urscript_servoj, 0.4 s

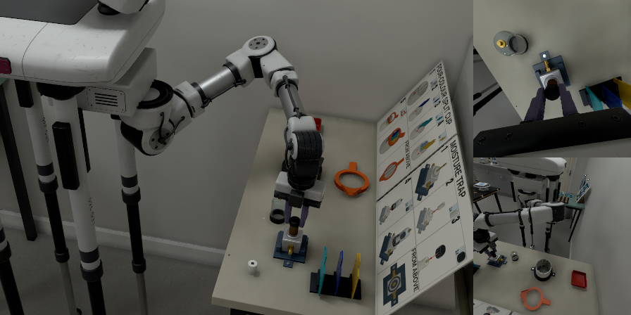R joints -51 108 88 122 -107 -83 -152, 633 -81 99, -1 0 -100, 99 -14 -1, 26. Torso joints 618. Base. Camera 635 -1119 1037, -12 80 -59, 98 18 4
servoj([-0.8916, 1.8878, 1.5336, 2.1347, -1.8644, -1.4400, -2.6561])
rq_move(195)
set_torso([0.618])
set_base([0.000, 0.000, 0.0000])

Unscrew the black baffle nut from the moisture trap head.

servoj([-0.8906, 1.8666, 1.5158, 2.1354, -1.8543, -1.4664, -2.4908])
rq_move(159)
set_base([0.000, 0.000, -0.0004])
